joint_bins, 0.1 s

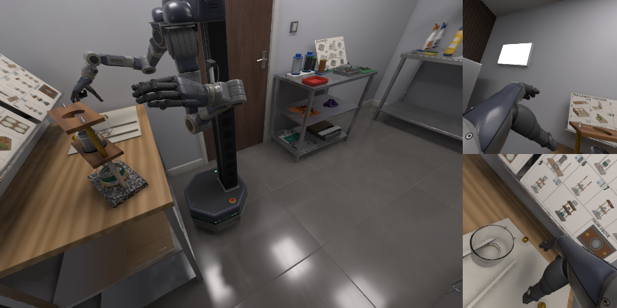R joints 55 59 -70 87 53 -68 5, 575 -261 1024, 0 -1 -100, 96 29 0, 96, tips 16 -11 123, 24 103 125, 6 105 126, -10 40 66, -21 39 60. L joints 88 11 20 113 101 -93 -10, 239 477 1220, 92 -28 -26, -38 -63 -67, 96, tips 15 12 123, 21 -106 124, 4 -106 125, -13 -107 122, -28 -104 102. Torso joints 684. Base. Camera 234 972 1385, -30 -72 -62, -91 42 -5

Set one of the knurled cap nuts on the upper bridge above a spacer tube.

135 125 127 120 131 134 117 254 128 128 128 128 128 128 128 128 128 128 128 128 128 128 128 128 129 128 128 128 128 129 255 128 128 128 128 128 128 128 128 128 128 128 128 128 128 128 127 128 128 128
